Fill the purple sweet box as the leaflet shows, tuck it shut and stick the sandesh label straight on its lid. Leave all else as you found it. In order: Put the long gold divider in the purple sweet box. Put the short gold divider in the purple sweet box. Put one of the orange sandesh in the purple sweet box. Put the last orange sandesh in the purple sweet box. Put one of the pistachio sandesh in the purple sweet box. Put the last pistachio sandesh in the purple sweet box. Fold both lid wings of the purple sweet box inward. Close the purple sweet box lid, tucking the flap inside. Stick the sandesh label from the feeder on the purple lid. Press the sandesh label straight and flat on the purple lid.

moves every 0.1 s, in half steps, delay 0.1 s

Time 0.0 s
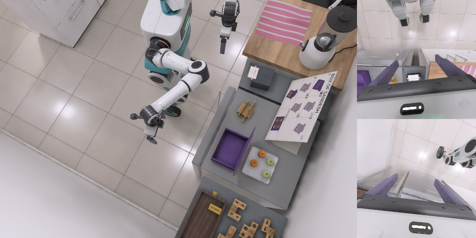C573 R449822331500600500530500596128e502765383 L541822456500600500530500596128e551762530

hold
R496494497497498504500 L502500502500504500500
R493484491494498509500 L503502505500508500493
R487470483489496516500 L505506509500516500500
R480456474486492524500 L508508514500524500489
R477446470483492528500 L509508516500528500500
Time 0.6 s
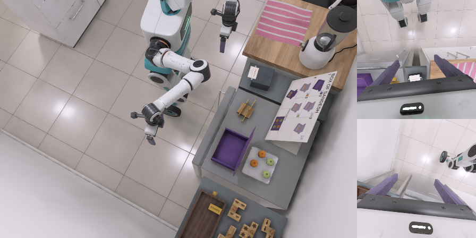C573 R447817328491599494527509596128e504766384 L541823457500600500538500592116e551763531

R475442469480492531500 L511508516500530500495
R476438472480492533500 L509508516500532500500
R480436472482492533500 L509506518500534500496
R482434475482492531500 L509508518500534500500
R484432477482492531500 L509508516500532500495
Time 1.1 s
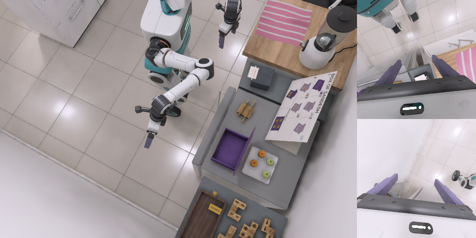C573 R441800320464590475513532594128e509770389 L544825462500600500565500576107e554768536

R485428481484494534500 L509508516500532500500
R487426483484494534500 L510508514502532500496e504506513
R489424484484494534500 L510508514502532500500
R490422486484494534500 L509506516500532500496
R492420490484496536500 L509506516500532500500
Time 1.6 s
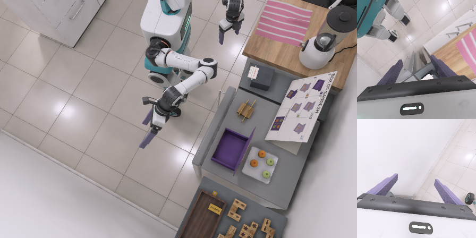C573 R437779315441569459494547588128e513776392 L547827466500600500585500553094e555771540

R493418495484496536500 L509508516500532500495
R494418497486498534500 L508508514500532498500
R496416501486498534500 L507508515500532498496
R497412506486498536500 L509508516500534500500
R500412510486500536500 L510508514500534500495
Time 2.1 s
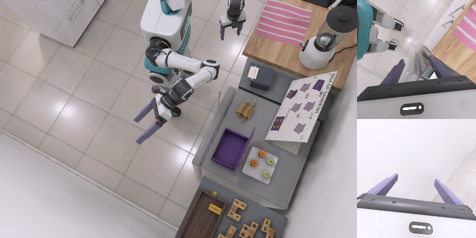C573 R435756314424540449475555580128e516782393 L549829471500600500597500523085e557774544

R502410513486502536500 L510506514500532500500
R502410514486502536500 L509506516500532500496
R505410519486504536500e501518496 L509508516500532500500
R506410525486506536500 L509508516500532500495e499504516
R509410528486506536500 L509508516500532500500
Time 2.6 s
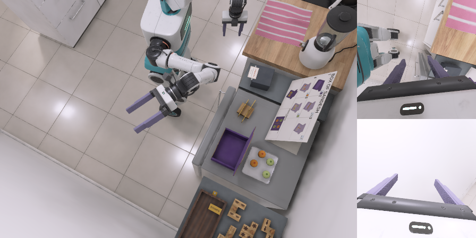C573 R436731319415505447458553573128e516788393 L552831475500600500600500492071e558778548

R511412530486506534500 L509508516500532500495
R514412535486506534500 L509508518502532500500
R518412540486508536500 L509508518502532500496
R519416542486510536500 L509508516500532500500
R523418545486510534500 L510508514500528500500
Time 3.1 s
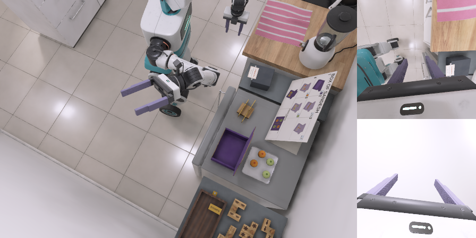C573 R440707329416470455446547570128e515793390 L554834480500600500592500461062e558781552

R528418548486510534500 L508506512500522500500
R532422550486512534500 L507504509500516500500
R536426551486512534500 L503502507500508500500
R540428552486512534500 L500500502500504500497
R543432554486514532500 L500500500
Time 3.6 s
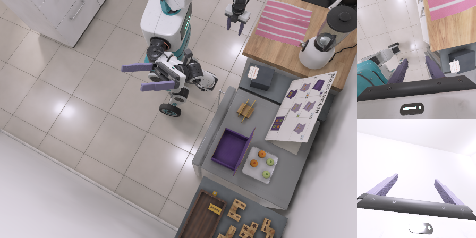C573 R449685342427439469439537570128e513796385 L556835482500600500585500447062e558783555

R545436555486514532500
R536454541490510525500
R515480519
R503496505497502504500
hold
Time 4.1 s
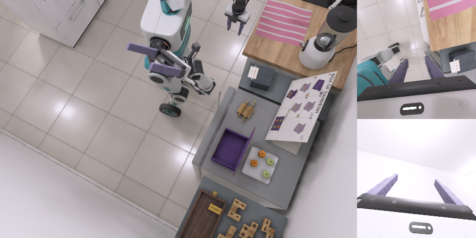C573 R457673353438424481439531572128e510797381 L556835482500600500584500446059e558783555

hold
hold
R504496503500500502500
R525478523494506513500
R547458547489512527500
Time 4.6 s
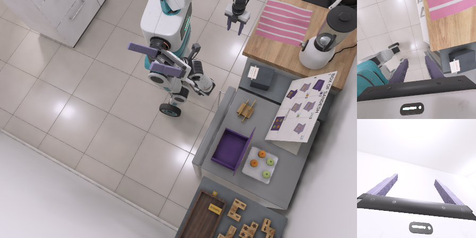C573 R458672353440422482438531572128e509798380 L556835482500600500584500446059e558783555

R558452555486514532500
R561454557486514532500
R563460556486516532500
R565464556484516532500
R568470554484516532500
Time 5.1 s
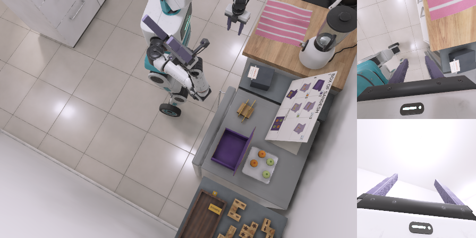C573 R474660369464407500441523578128e504798374 L556835482500600500584500446059e558783555

R570476553484516532500
R572482555485516530500
R572488553485518530500
R574494551484518532500
R573500549484518532500
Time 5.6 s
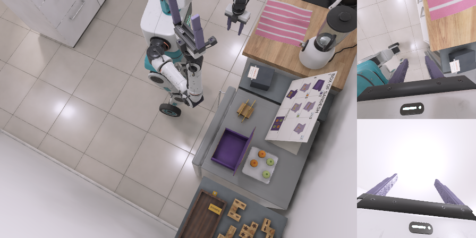C573 R494655384493402518448518584128e495796365 L556835482500600500584500446059e558783555

R575508547485518530500
R578514544483518529500
R578522540483518529500
R577530534485518530500
R578538532484518532500
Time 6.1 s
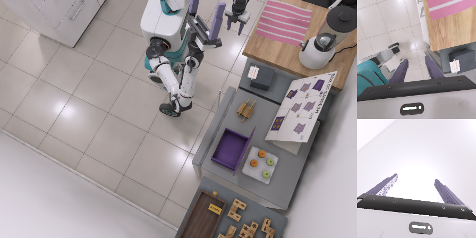C573 R515658396525408530458518589128e481791357 L556835482500600500584500446059e558783555

R578544528484520532500
R577550521485520530500
R576556519485518530500
R572564517484518532500
R567568514484518532500
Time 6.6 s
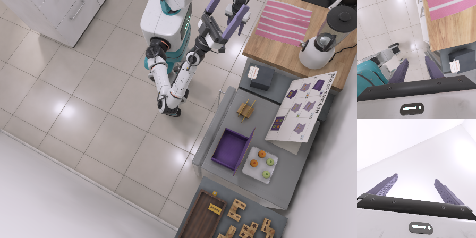C573 R537672403555424535469521593128e465784352 L556835482500600500584500446059e558783555

R563574509484516532500
R560578504482516531500
R555582499482516531500e446464507
R551586497484514532500
R548590494484514534500
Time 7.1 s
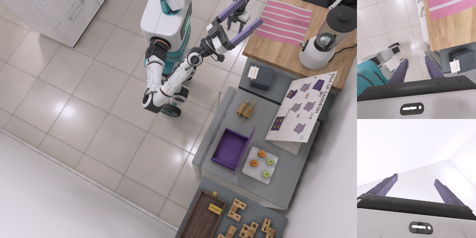C573 R553692404579449535477528593128e450775352 L556835482500600500584500446059e558783555

R543594495484512536500
R534592494484512534500
R528594491484510534500
R524598492484508534500e494500501
R519600495482506533500e494498501
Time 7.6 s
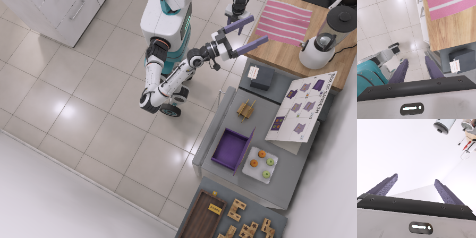C573 R563718402593482531477535591128e446775352 L556835482500600500584500446059e558783555

R513600496482504533500e498502500
R509602497482504535500
R502604498484502536500
R498602500484500534500
R494602499484498534500e500498500
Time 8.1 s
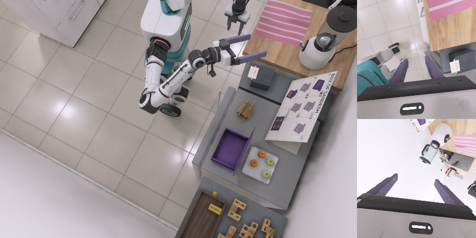C573 R565747401594517528467541585128e446776352 L556835482500600500584500446059e558783555

R488604498484496536500e500494502
R482602497484496536500
R476600496484496534500
R472598495484494534500
R469598493486494536500
